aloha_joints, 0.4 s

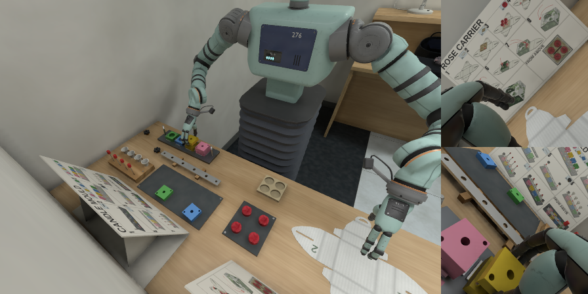R joints -15 50 -22 126 30 -66 62, 303 -298 862, 0 0 -100, 100 2 0, 45, tips 13 10 104, 18 68 105, 3 68 105. L joints 9 61 -8 108 68 -76 46, 450 400 982, 0 0 -100, -100 0 0, 81, tips 13 10 103, 18 -89 104, 3 -89 105. Torso joints 359. Base. Camera 813 236 1467, -60 -43 -67, -56 83 -3
[0.151, 1.056, -0.146, 1.886, 1.190, -1.318, 0.805, 1.00, 0.013, 0.010, 0.103, 0.018, -0.089, 0.104, 0.003, -0.089, 0.105, -0.268, 0.880, -0.380, 2.207, 0.518, -1.155, 1.074, 0.56, 0.013, 0.010, 0.104, 0.018, 0.068, 0.105, 0.003, 0.068, 0.105, 0.359, 0.000, 0.000, 0.000]

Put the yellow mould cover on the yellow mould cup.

[0.151, 1.056, -0.146, 1.886, 1.190, -1.318, 0.805, 1.00, 0.013, 0.010, 0.103, 0.018, -0.089, 0.104, 0.003, -0.089, 0.105, -0.265, 0.866, -0.392, 2.173, 0.505, -1.128, 1.063, 0.38, 0.014, 0.026, 0.103, 0.018, 0.057, 0.104, 0.003, 0.063, 0.105, 0.359, 0.000, 0.000, 0.000]
